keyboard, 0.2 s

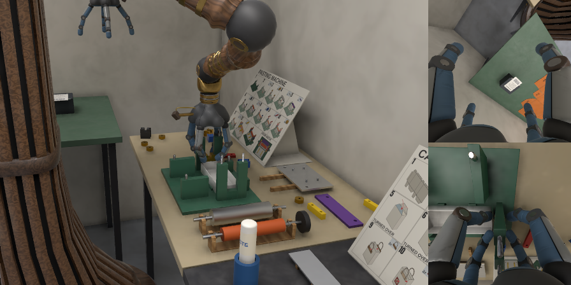R -5 540 1327, 1 100 1, 44 -1 90, 48, tips 0 -34 178, 34 0 179, 1 34 178, -34 0 178. L -468 222 1949, 0 100 0, 31 0 -95, 195, tips 0 110 179, 110 0 179, 0 -110 179, -110 0 179. Base. Camera 605, 1 35 94, 100 -2 0

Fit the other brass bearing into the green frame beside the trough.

R> r9
